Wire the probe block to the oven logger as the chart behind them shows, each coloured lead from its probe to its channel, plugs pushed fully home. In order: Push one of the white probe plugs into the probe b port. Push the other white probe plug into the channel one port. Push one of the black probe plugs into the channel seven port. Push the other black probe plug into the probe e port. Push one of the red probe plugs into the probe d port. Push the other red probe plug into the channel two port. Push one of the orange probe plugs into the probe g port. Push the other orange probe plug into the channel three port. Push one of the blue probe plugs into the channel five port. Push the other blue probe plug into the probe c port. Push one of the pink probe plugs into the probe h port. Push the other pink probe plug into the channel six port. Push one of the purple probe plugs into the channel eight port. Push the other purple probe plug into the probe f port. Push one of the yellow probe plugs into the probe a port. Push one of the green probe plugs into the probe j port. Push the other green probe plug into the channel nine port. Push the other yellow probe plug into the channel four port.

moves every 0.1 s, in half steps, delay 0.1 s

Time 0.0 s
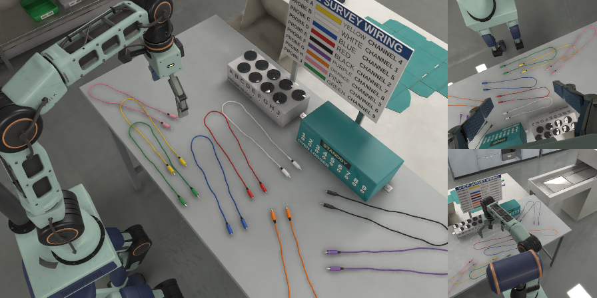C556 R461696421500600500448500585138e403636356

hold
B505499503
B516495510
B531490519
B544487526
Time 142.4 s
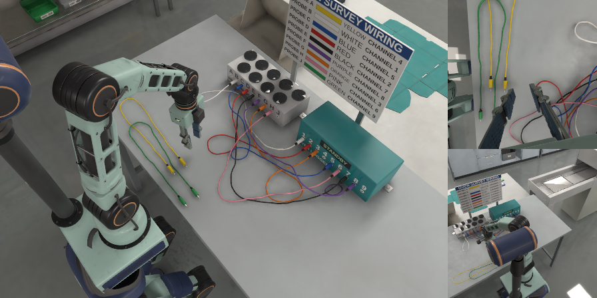C556 R469762434501600500554499584040e434637374

Re492500508
hold
R500500500500500500500e489500507
Re487500507
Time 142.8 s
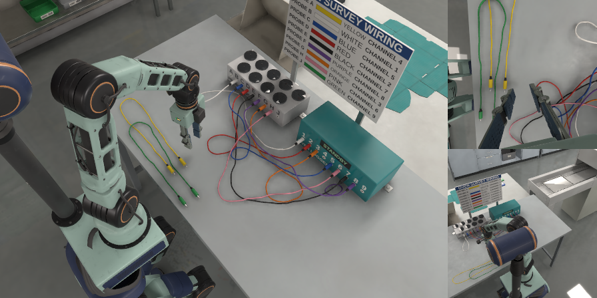C556 R469762434500600500553500585040e432637376

hold
Re491500506
hold
Re487500507
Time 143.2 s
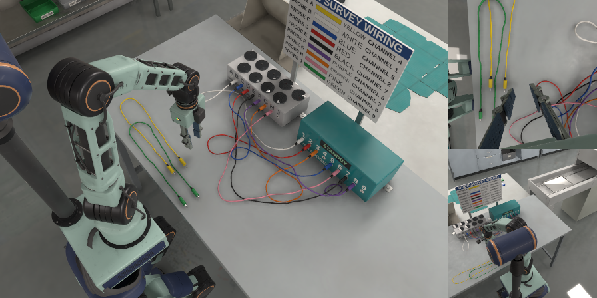C556 R469762434500600500553500585040e431637377

hold
Re486502510
Re482502511
Re482502511
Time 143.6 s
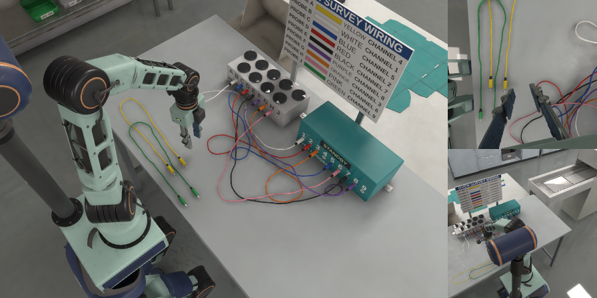C556 R469762434500600500553500585040e427638379

Re482502513
Re481502513
R498500499500502498503e480502509
R474500480500520500500e494494468
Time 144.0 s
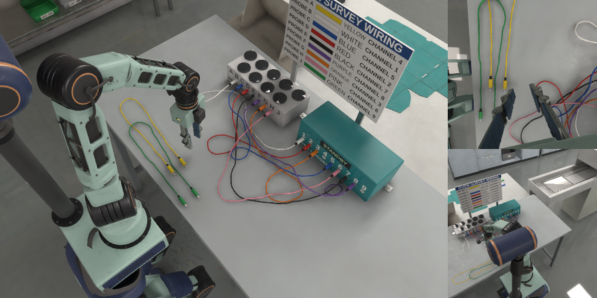C556 R469762434500600500553500584040e423638381

R450500457500540500500e528484415
R453502458500536500500
R477502481500518500500
hold
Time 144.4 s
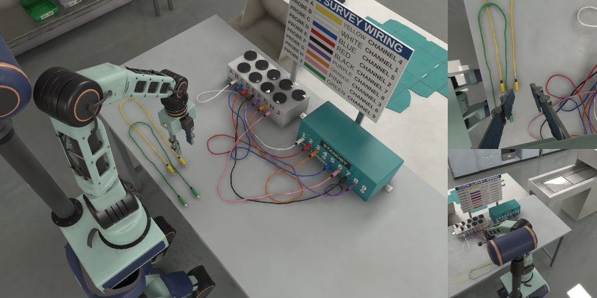C556 R461762426501600500571499571043e430636366

Re507500496
hold
Re522500488
Re533502482
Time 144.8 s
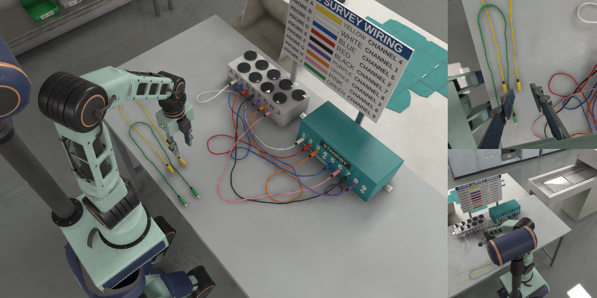C556 R461762427501600500571499570043e432636365

R500500498e538504480
Re544504479
Re550508477
Re552510477
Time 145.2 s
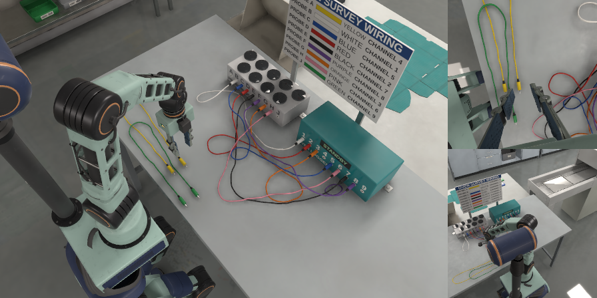C556 R461762426501600500571499570043e442637360

R495510497500504500500e534508488
R487524491500510502500
R487524491500510500500
R494510493
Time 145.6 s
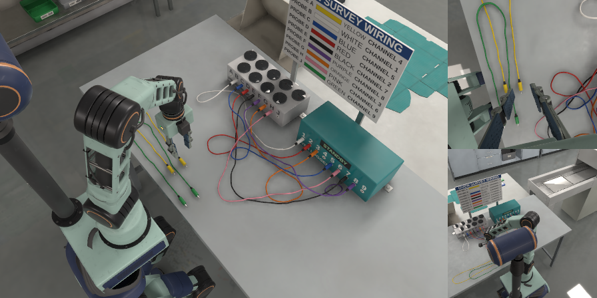C556 R459765425500600500575500567043e445638360

R498502499
hold
R500500500500500500482
R500516500500504502500
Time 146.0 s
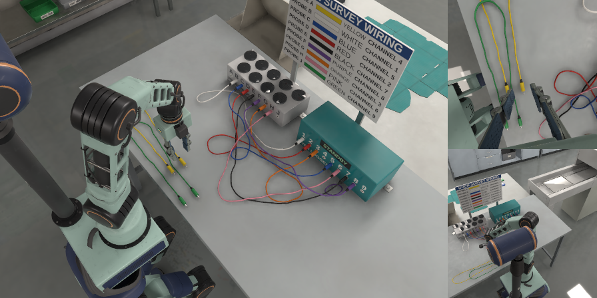C556 R459766425501600500575500566043e445638360

R500540498500512502479
R500554498500512502500
R500552498
R500538500502502500500
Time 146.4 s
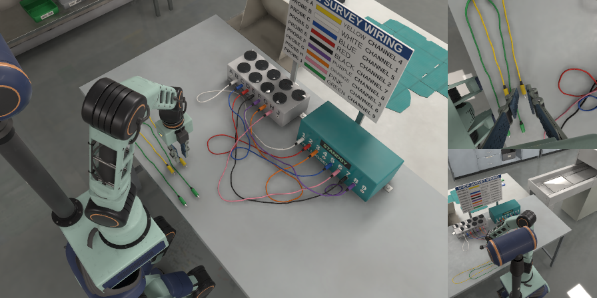C556 R459775424499600500580501561022e454641366

R500522500
R500510500
R500504500500500500478
hold
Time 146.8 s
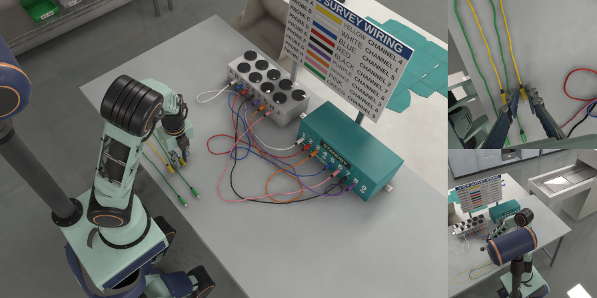C556 R459779424500600500580500560022e456641368

hold
hold
hold
hold
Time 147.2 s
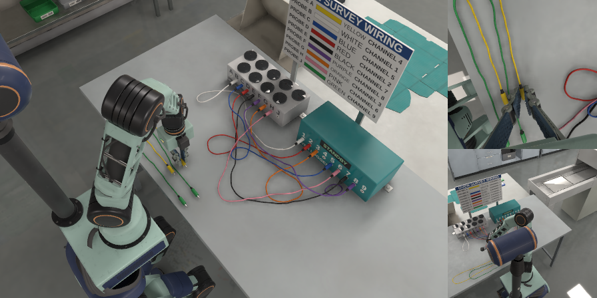C556 R459779424499600500580500560010e456642368

hold
hold
R502476500500500498500
R503450505500498498500
R509438527500484500500
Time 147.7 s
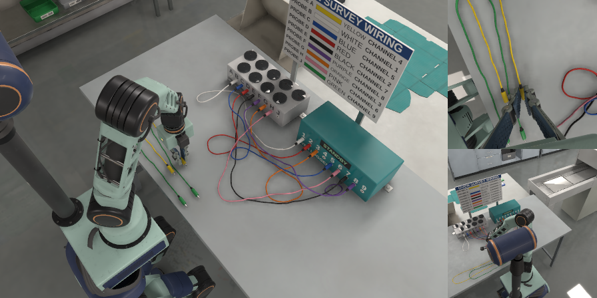C556 R459774425501600500579499561010e450639365

R517442553500468500500
R526462582498452500500
R531486600498442500500
R536500606500438500500
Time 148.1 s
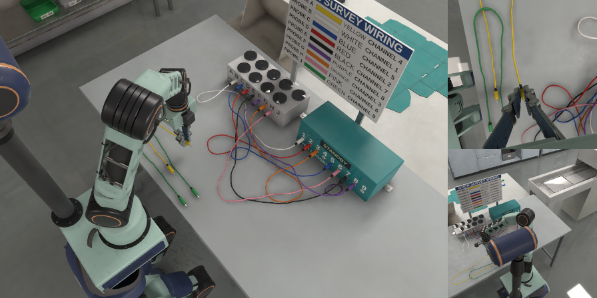C556 R464766441500600499555501584010e463645369

R536500604502438500500
R534498603502440500500
R536498606502438500500
R536498606502438500500
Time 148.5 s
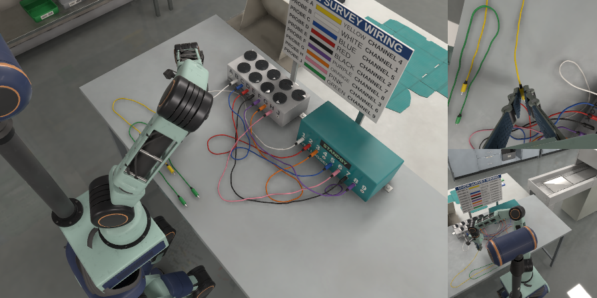C556 R472765464499600499511501599010e481660385

R533498601503442497500
R525498578503454497500e539570550
R516498558502466500500e554584534
R513498544502472500500e564610527
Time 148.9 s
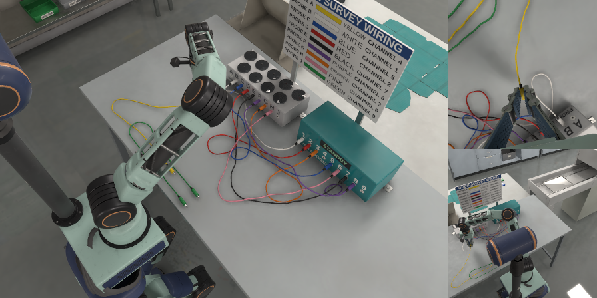C556 R477765482500600499475501597010e491677397

R511498538502478500500e569646528
R514500523502490500500e553644522
Re525582510
R504498499
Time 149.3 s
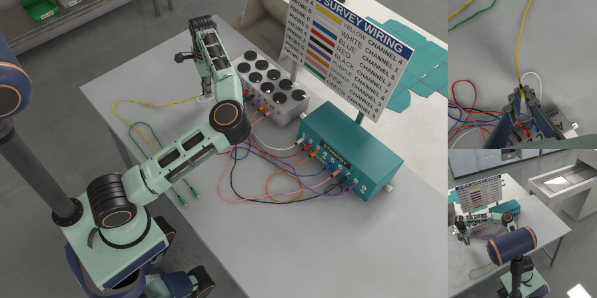C556 R480765487499600500465500594010e502703402

hold
hold
R500500502500498500500e496486499
Re495482497
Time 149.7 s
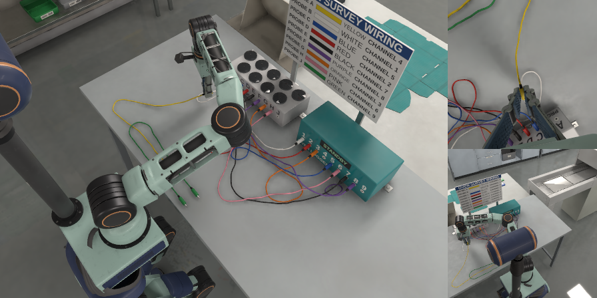C556 R480765487500600500465500594010e501701402

hold
hold
hold
R500500500e502510501
R502500501e502510501
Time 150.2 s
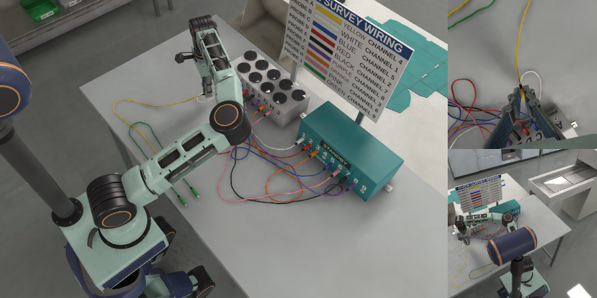C556 R480765487500600500465500594010e501701401

Re502506500
hold
hold
R495488481e501470477
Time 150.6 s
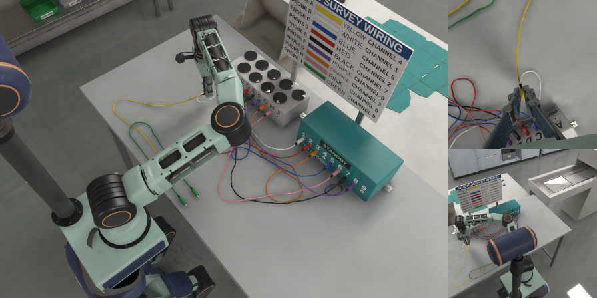C556 R480765487500600500465500594010e501702402

R491474455500498500500e499436455
R485464430e502430434
R479466413499498502500
R476476401499496502500
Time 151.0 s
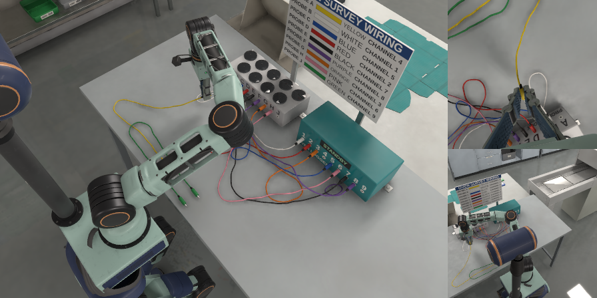C556 R478760476501600501464499593010e502689388

R475484399499494502500
R475490397499492502500e512486415
R475494397496492501500e511494417
R475496399496492501500e507496418
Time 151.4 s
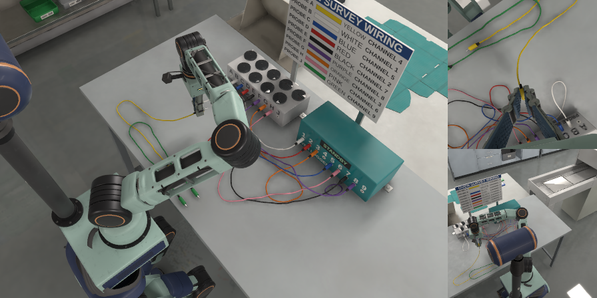C556 R472756454501600502459499591010e505684368

R476494403499492502500e502500417
R481496422499494502500e500502434
R487498446496496501500e498500457
R492498475496496501500
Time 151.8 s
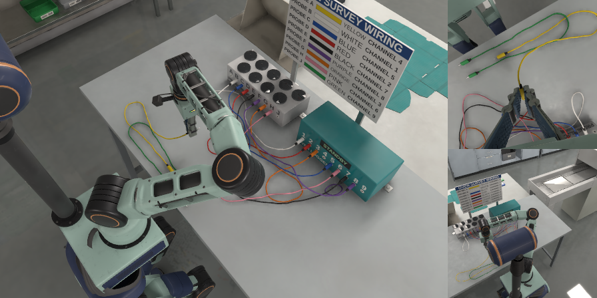C556 R468756434500600502454499589010e505684353

R498498492
R500500500
hold
hold
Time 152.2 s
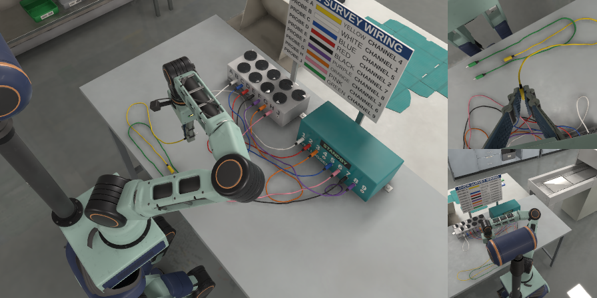C556 R467755433500600500453500588010e505684353

Re481468490
Re459434485
Re449424486
Re443424487
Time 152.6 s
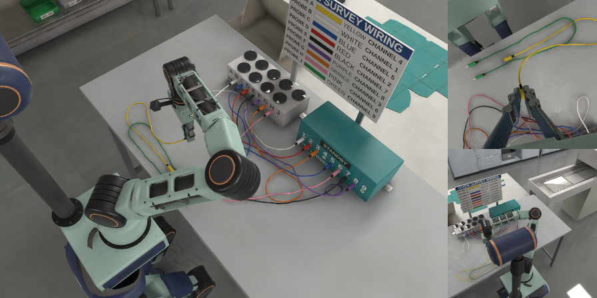C556 R467755433500600500453500588010e498673351

Re440430492
Re439436496
Re436438499
R502498500e435442504
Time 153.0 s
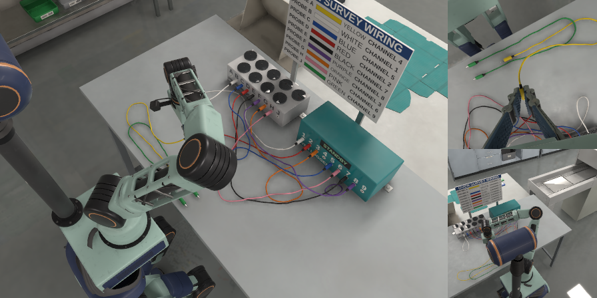C556 R467756433500600500453500588010e484658350

Re434446508
Re433452510
Re431458513
Re432462517
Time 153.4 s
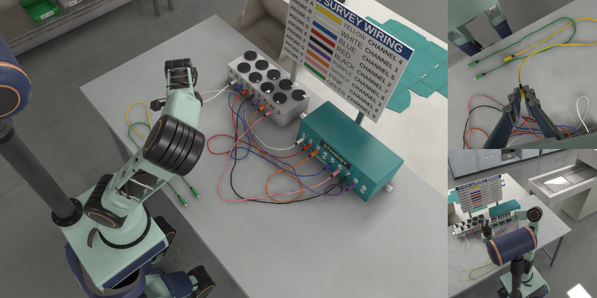C556 R467755433500600500453500588010e469647353

Re432464519
Re439470519
hold
hold
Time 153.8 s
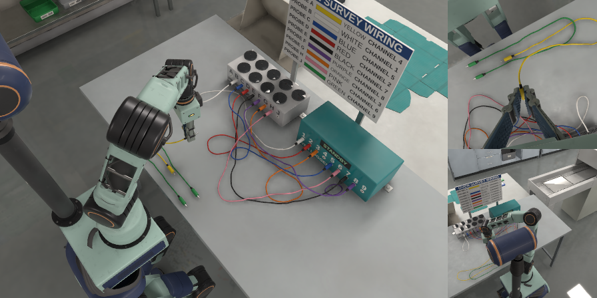C556 R467755433500600500453500588010e457642357

hold
R500500500
R500500500500502500500
R501498498500504500500
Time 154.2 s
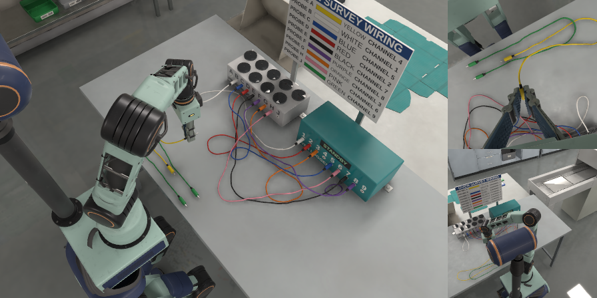C556 R467755433500600500454500589010e457642357

R503494495500506500500
R504492493500508500500
R506490490500510500500
R507488488500512500500e477492491
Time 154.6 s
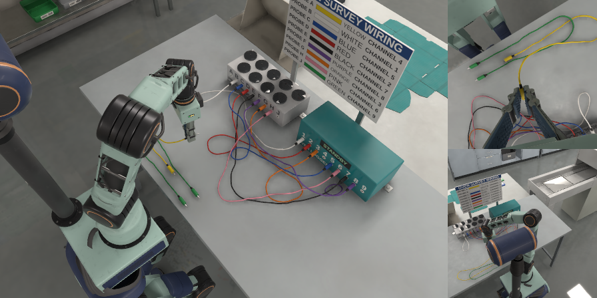C556 R468754431500600500459500591010e455641355

R507488486500514500500
R507486486500516500500
R506486484500518500500
R506486482498520500500e474494488
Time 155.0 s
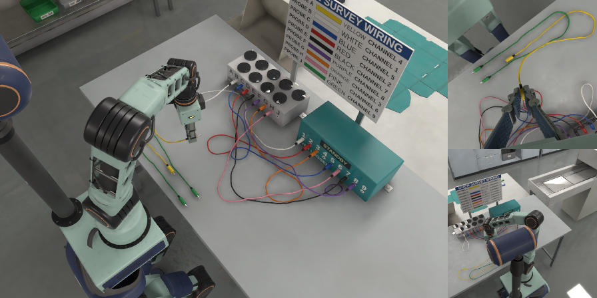C556 R470751428500600501471499596010e451640352

R503486479498524500500
R503482477500532500500e491500471
R506478484500534500500e485498481
R509478504e454488522
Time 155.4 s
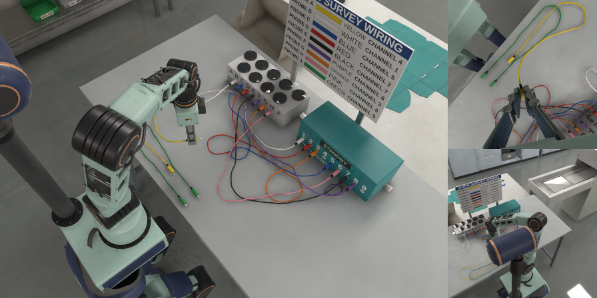C556 R471747424500600501493499600010e447639347

R507486519498504500500e432482552
R504492524e433484562
R505498528500494498500e447490560
R508500531500488500500e462496557
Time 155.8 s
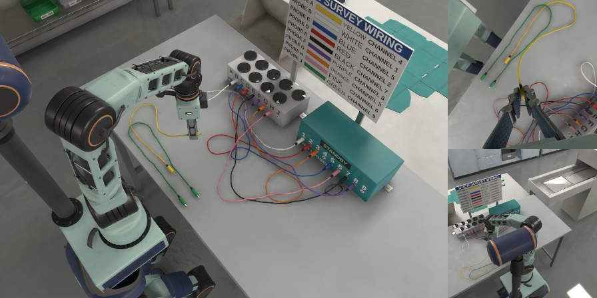C556 R472744429500600500493500600010e433636360

R507500535500484500500
R506502540502482500500
R504506540502482500500e493504547
R504510540500484500500e504504540
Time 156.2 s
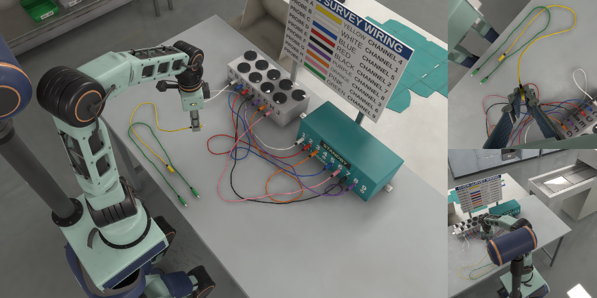C556 R473745437500600500480500598010e428636371

R504514542500482500500e510506543
R500518543500480500500e511508536
R499516539502482500500e513508530
R499516537502482500500e517508527
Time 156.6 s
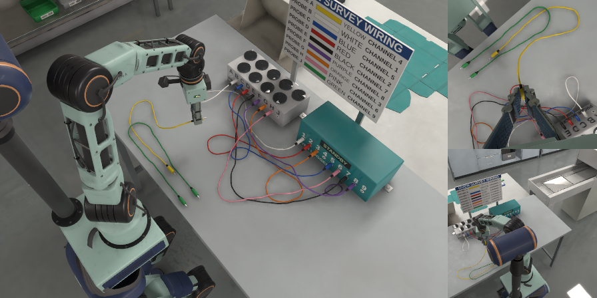C556 R473748446500600500467500594010e431638381

R498518535502484500500e519508526
R498518533502486500500e520508524
R496516532500486500500e522508521
R497514530500488500500e521510519
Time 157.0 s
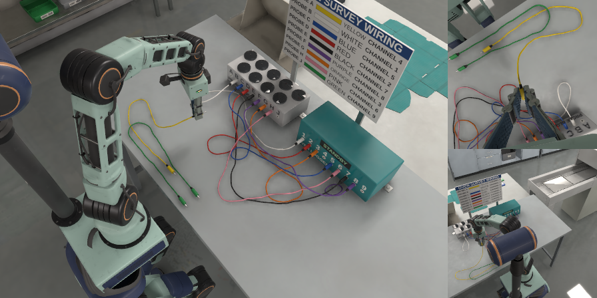C556 R473752454500600500456500590010e436640386

R498512525500490500500e518508514
R497510521502490500500e515506513
R496508517502492500500e513504509
R497506513500494502500e510504508
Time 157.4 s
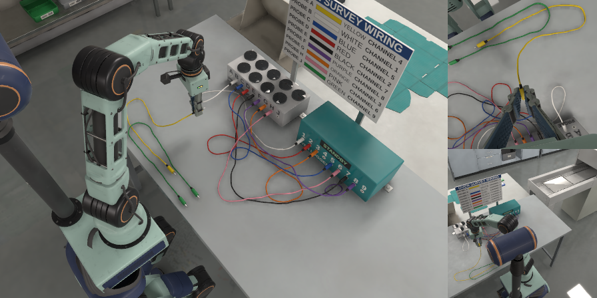C556 R472755458500600500449500586010e439642389

R499502511e508504506
R499500506e504502501
hold
hold
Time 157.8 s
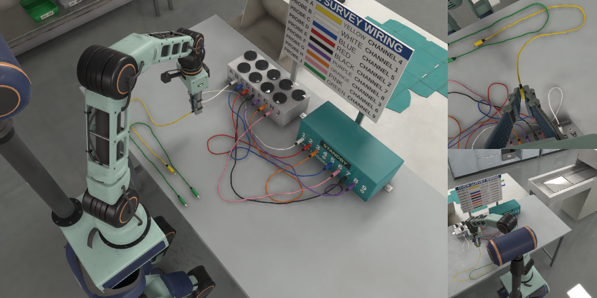C556 R472755460500600500448500585010e440642390

hold
R508506525500498498500
R517512551500494498500
R525520578500492500500
R531522593502492500500
